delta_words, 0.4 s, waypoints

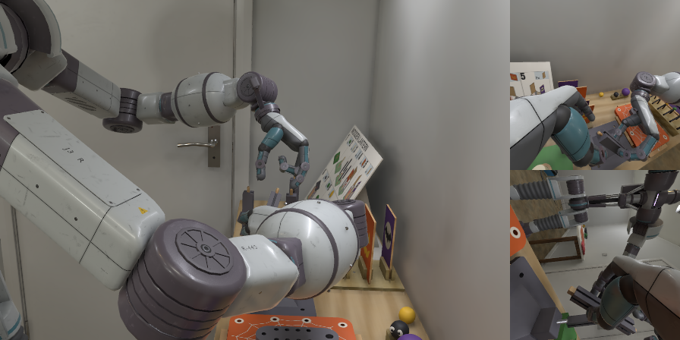R 25 454 1062, -15 56 82, -94 -33 5, 20, tips 21 36 153, 29 76 154, 6 77 154. L 64 347 1160, -26 77 -58, -97 -21 15, 38, tips 21 -17 153, 21 -98 155, 9 -54 93. Base. Camera 1414, 1 27 96, 100 -2 0

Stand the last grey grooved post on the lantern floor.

R right 0 close 15t502523493i500486496m500492497 L left 3 down 23 near 17 ccw 2 tipleft 2 close 7t500495500i500506500m500500500 B500500500
